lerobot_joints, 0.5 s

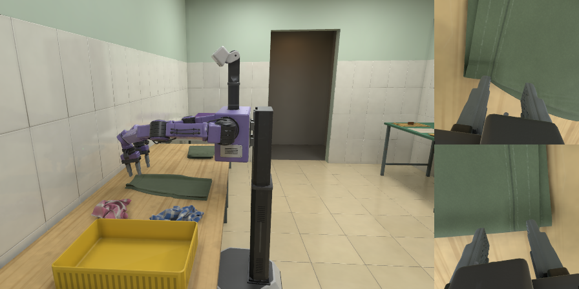R joints 80 8 94 47 -55 -111 -18, 599 -58 86, -16 6 -99, 99 6 -15, 49. L joints 94 14 67 57 -38 -93 -19, 591 82 87, -14 -8 -99, -99 -7 15, 41. Torso joints 729. Base. Camera -77 1480 616, 14 -96 -24, -99 -14 -1
{"right_j1.pos": 80.4, "right_j2.pos": 8.2, "right_j3.pos": 94.5, "right_j4.pos": 47.3, "right_j5.pos": -54.7, "right_j6.pos": -110.7, "right_j7.pos": -18.4, "right_grip.pos": 52, "left_j1.pos": 94.2, "left_j2.pos": 13.6, "left_j3.pos": 67.3, "left_j4.pos": 57.2, "left_j5.pos": -37.5, "left_j6.pos": -93.1, "left_j7.pos": -19.5, "left_grip.pos": 43, "t1.pos": 729.0, "forward.pos": 0.0, "left.pos": 0.0, "turn_left.pos": 0.0}

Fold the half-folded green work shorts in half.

{"right_j1.pos": 80.9, "right_j2.pos": 10.3, "right_j3.pos": 94.2, "right_j4.pos": 51.8, "right_j5.pos": -54.2, "right_j6.pos": -110.8, "right_j7.pos": -16.0, "right_grip.pos": 52, "left_j1.pos": 95.6, "left_j2.pos": 15.3, "left_j3.pos": 67.0, "left_j4.pos": 61.2, "left_j5.pos": -38.2, "left_j6.pos": -92.0, "left_j7.pos": -18.0, "left_grip.pos": 43, "t1.pos": 728.9, "forward.pos": 36.4, "left.pos": 0.0, "turn_left.pos": 0.0}
